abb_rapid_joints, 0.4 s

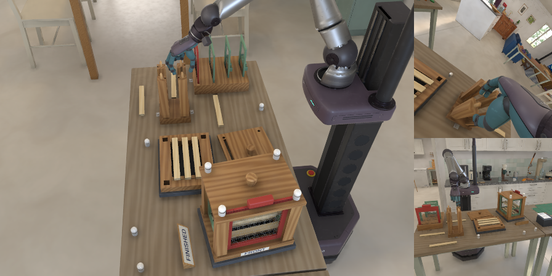R joints 49 37 47 96 -43 25 18, 616 -103 1074, 0 0 -100, 100 0 0, 48, tips 15 15 124, 24 78 126, 7 78 125, -10 40 66, -22 39 59. Torso joints 761. Base. Camera 643 1077 1915, -7 -69 -72, -99 10 0
MoveAbsJ [49.0,37.5,47.4,95.8,-43.0,24.6,17.6], vmax, fine, tool0;
g_MoveTo 47.5;
Set_thumb [15.1,15.4,124.3];
Set_index [23.6,77.7,125.8];
Set_middle [6.8,78.1,125.4];
Set_ring [-9.9,40.1,66.0];
Set_little [-21.6,39.2,59.4];
Set_torso [761.3];
Set_base [0.0,0.0,0.0];

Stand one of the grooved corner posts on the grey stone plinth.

MoveAbsJ [47.8,38.1,45.6,96.8,-44.3,22.0,18.6], vmax, fine, tool0;
g_MoveTo 47.9;
Set_thumb [15.2,15.1,124.3];
Set_index [23.5,77.8,125.8];
Set_middle [6.8,78.2,125.4];
Set_ring [-10.0,40.1,65.8];
Set_little [-21.1,39.0,59.4];
